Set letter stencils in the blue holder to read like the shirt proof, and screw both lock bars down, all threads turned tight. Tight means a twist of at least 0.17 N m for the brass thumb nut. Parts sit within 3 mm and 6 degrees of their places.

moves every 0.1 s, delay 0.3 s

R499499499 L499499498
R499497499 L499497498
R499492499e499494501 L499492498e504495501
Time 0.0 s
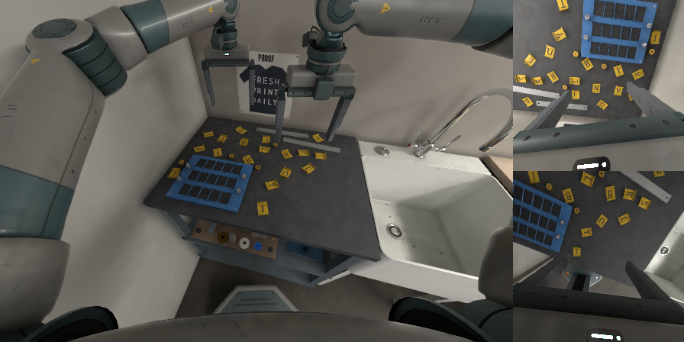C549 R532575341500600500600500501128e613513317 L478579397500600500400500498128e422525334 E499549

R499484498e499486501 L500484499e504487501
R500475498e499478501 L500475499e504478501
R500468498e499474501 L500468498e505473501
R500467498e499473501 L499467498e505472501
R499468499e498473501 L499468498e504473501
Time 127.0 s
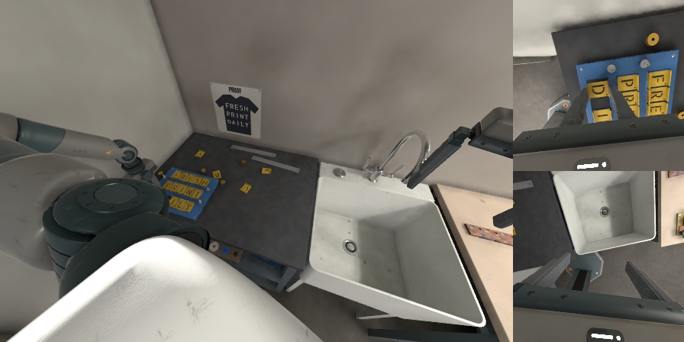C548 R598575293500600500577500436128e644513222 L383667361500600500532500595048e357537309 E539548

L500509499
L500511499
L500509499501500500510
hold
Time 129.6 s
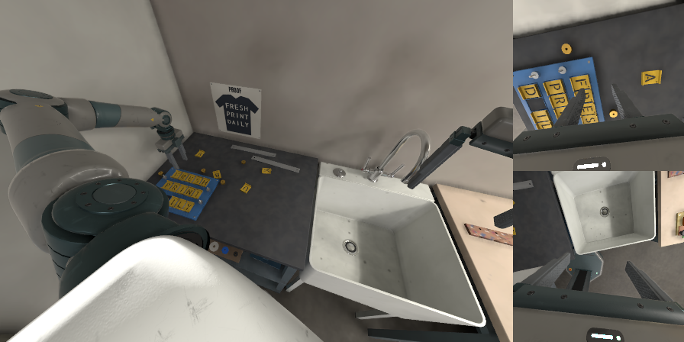C548 R597574293500600500577500436128e644513222 L402661408500600499535501594061e374553339 E539548

L520510549
L513518534
L508522520502501501500
L503517508
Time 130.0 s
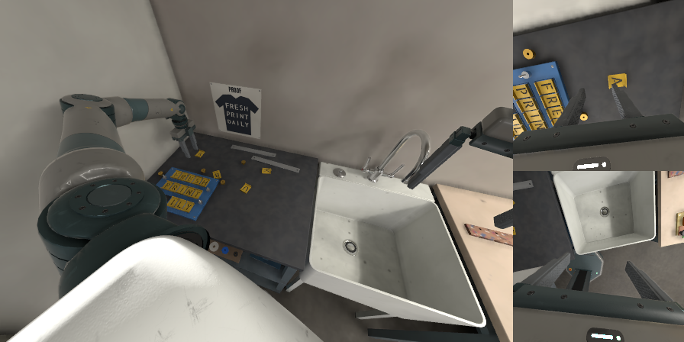C548 R597574293500600500577500436128e644513221 L411662429501600499536501593061e390561353 E539548

hold
hold
hold
hold
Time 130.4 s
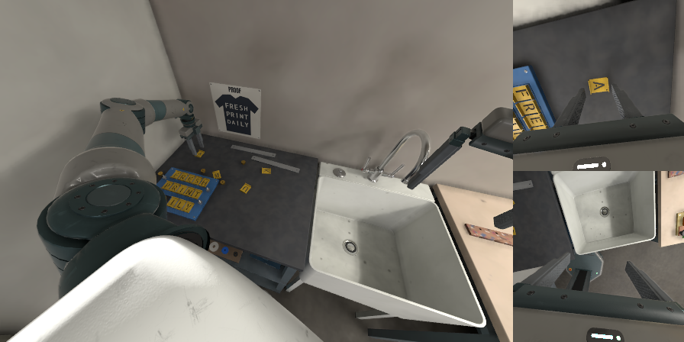C548 R597575292500600500577500436128e644513221 L415668438501600500537500593061e402568360 E539548

hold
L499506500
L499513500500501500500
L499515500
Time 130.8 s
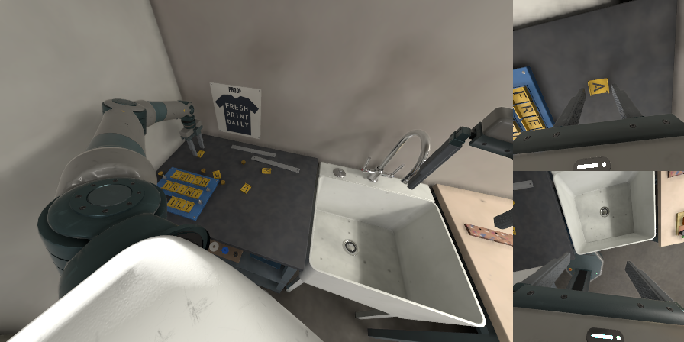C548 R597574292500600500577500436128e644513221 L415669439500600500537500593061e403568361 E539548

L499511499
L500505499
L500501498
hold
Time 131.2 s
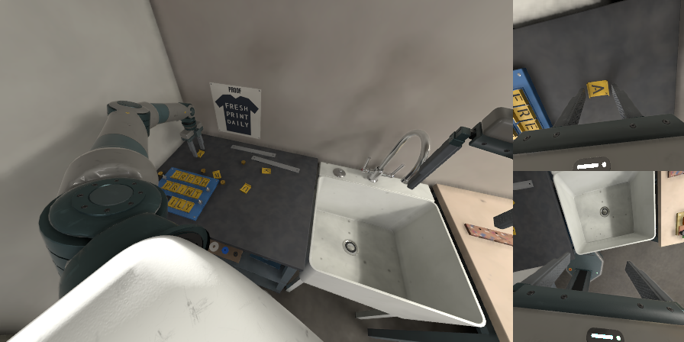C548 R597575292500600500577500436128e644513221 L415673439500600500538500592061e405570361 E539548

L500499498500500500484
hold
hold
hold
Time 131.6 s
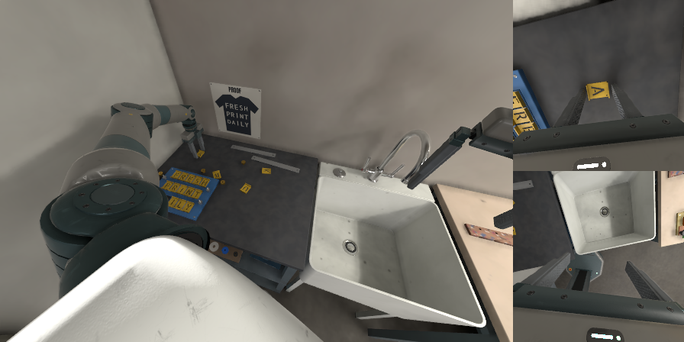C548 R597575292500600500577500436128e644513221 L415675439500600500538500592061e405571361 E539548

hold
L500498498500500500496
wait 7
L500484498
L500470497
L498464490
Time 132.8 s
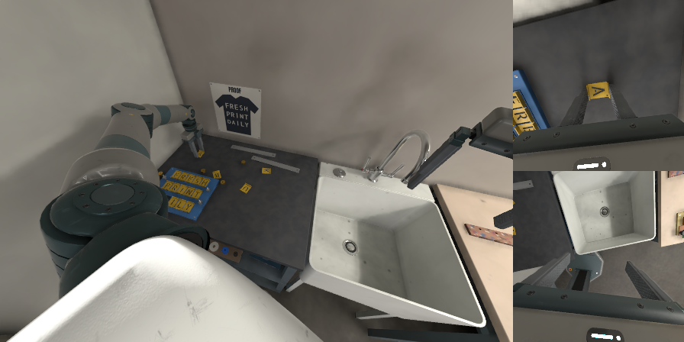C548 R597575292500600500577500436128e644513221 L415674439500600500538500592048e406571361 E539548

L496469480500499500500
L491480465
L488489451
L485495440500499499500
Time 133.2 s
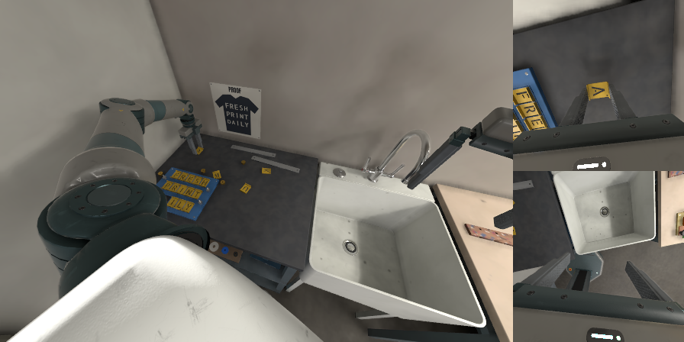C548 R597575292500600500577500436128e644513221 L414666438500600500538500592048e402567360 E539548

L484497433
L482498430499498499500
L483499428
L482499428499498500500
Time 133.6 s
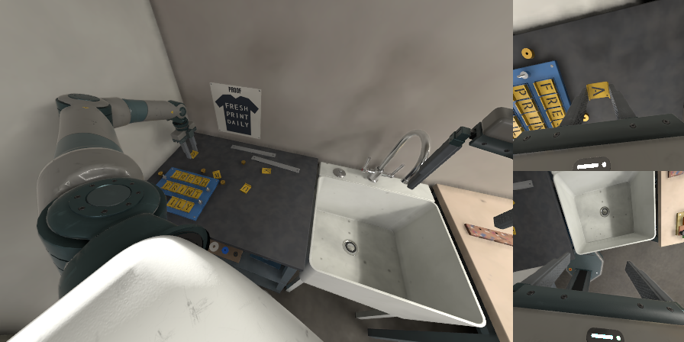C548 R597575292500600500577500436128e644513221 L410663423500600501537499593048e387560350 E539548

L483499429e467478458
L482499429
L483499429499499499500
L482500429499498499500
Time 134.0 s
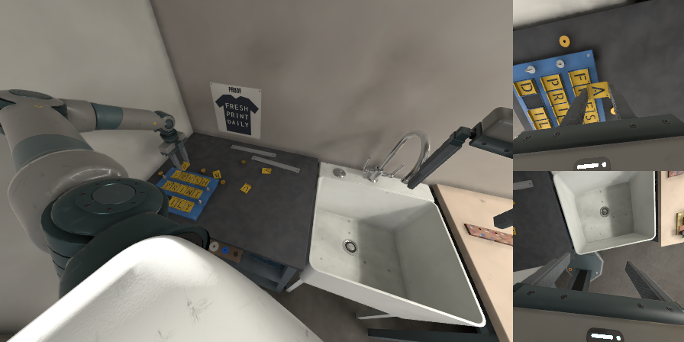C548 R597575293500600500577500436128e644513221 L404663400500600501535499594048e372551336 E539548

L483499431
L484499437499498500500
L486501444e488483470
L490507458e492492480
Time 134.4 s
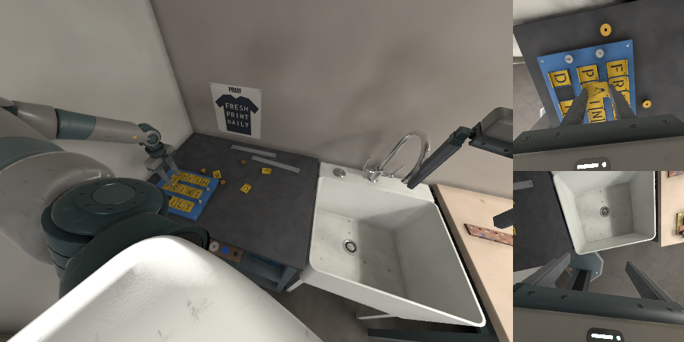C548 R597575293500600500577500436128e644513222 L398663377500600501534499594048e363543322 E539548

L494513471e496499491
L497511484e500501500
L498506493500499500500
hold
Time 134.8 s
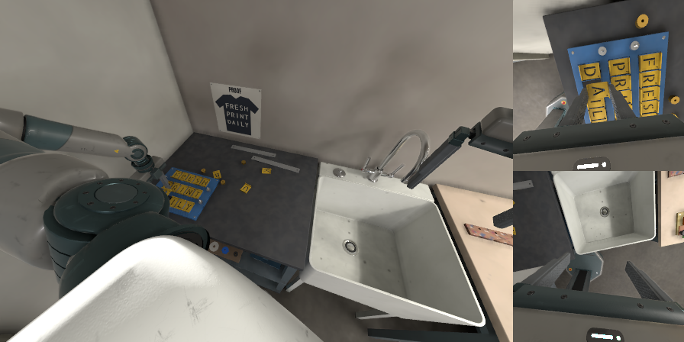C548 R597575293500600500577500436128e644513222 L393664360500600500533500595048e358537311 E539548

hold
L500499498500500500500
hold
hold
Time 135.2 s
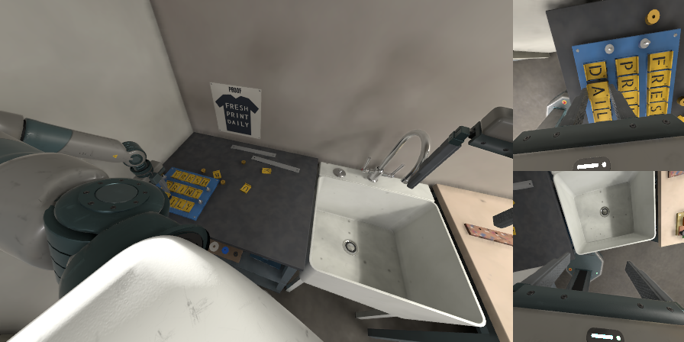C548 R597574293500600500577500436128e644513222 L393667357500600500532500595048e358537310 E539548

L499505499
L499510499
L499512499
L500509500500500500510
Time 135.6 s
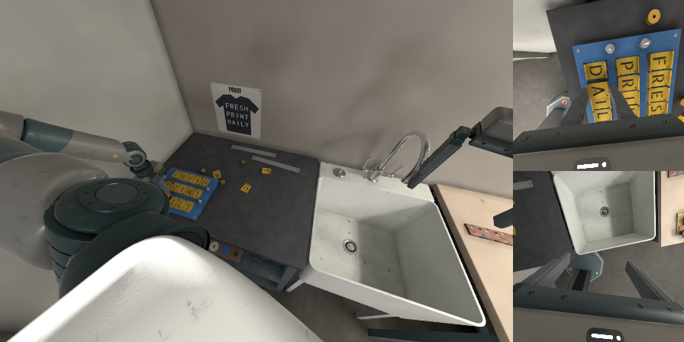C548 R597574293500600500577500436128e644513222 L393667357500600500532500595048e358537311 E539548

L500505499
hold
hold
hold
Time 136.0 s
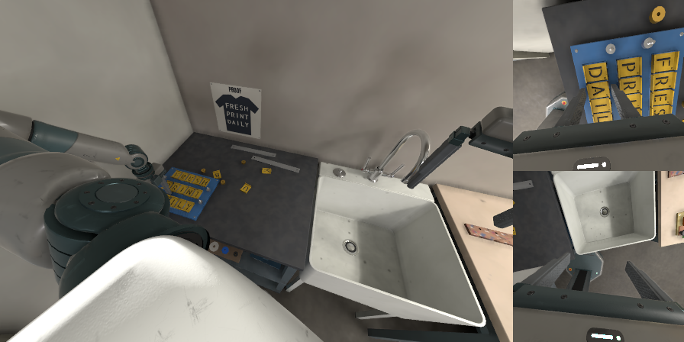C548 R597574293500600500577500436128e644513222 L392671357500600500532500595058e359538313 E539548

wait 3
L500499499
hold
hold
L500485499
L502473501
L509472507
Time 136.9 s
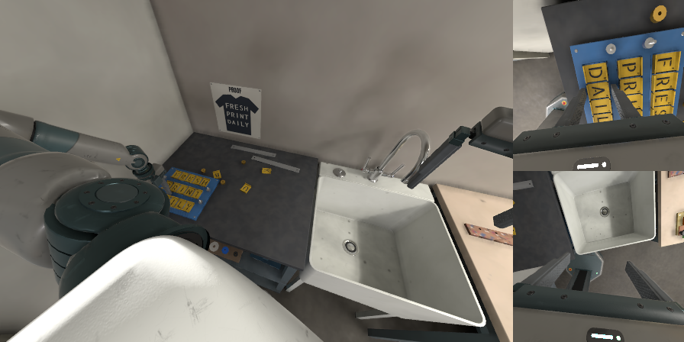C548 R597574293500600500577500436128e644513222 L392671357500600500532500595058e359539314 E539548

L519483516501500500488
L530493527
L538498535e512523531
L543499541
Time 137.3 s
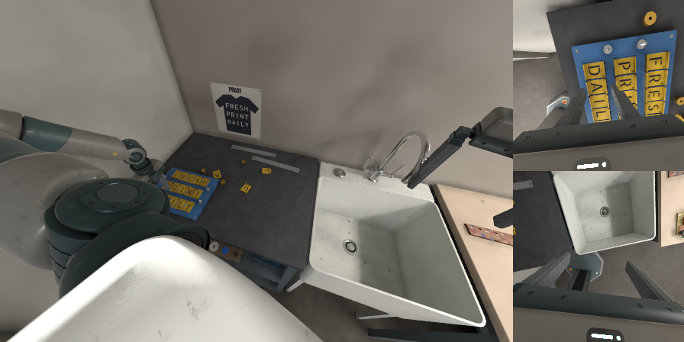C548 R597574293500600500577500436128e644513222 L394664359500600500532500595058e358536311 E539548

L547499544500500500500
L549499545
L551498546
L551498546
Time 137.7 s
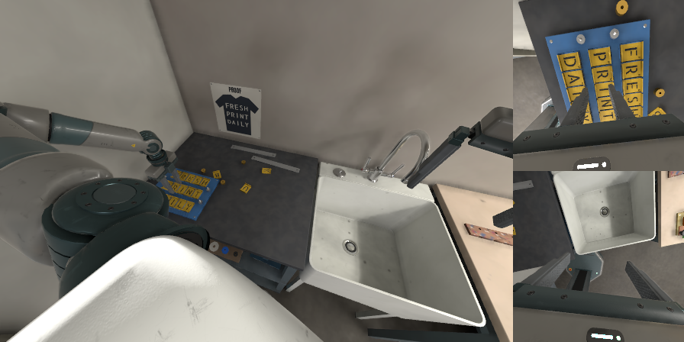C548 R597575293500600500577500436128e644513222 L406664371500600500532500595046e361542319 E539548

L550498547
L550499546
L550499546
L550499546
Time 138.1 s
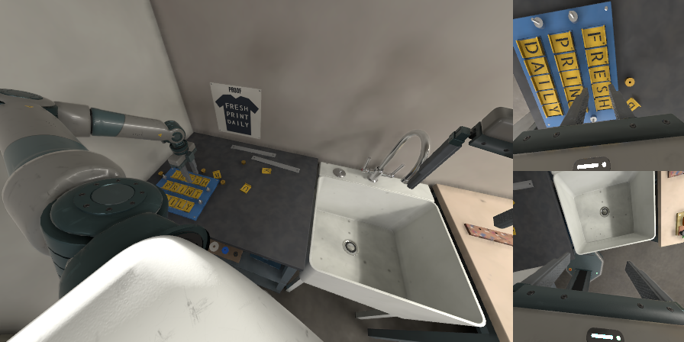C548 R597575293500600500577500436128e644513222 L423664386500600500532500595046e370550334 E539548

L550498547
L550498546501499500500e550518539
L550498546
L550498546
